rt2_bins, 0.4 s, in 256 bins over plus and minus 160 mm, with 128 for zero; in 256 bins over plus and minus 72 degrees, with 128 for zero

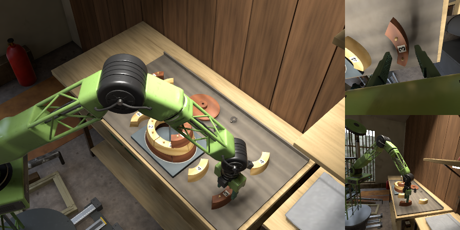R 909 -273 75, 0 0 -100, 44 -90 0, 58. Base. Camera 547 -904 1372, 16 62 -77, 96 -27 -2

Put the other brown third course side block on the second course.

0 128 129 124 128 128 128 112 128 128 128
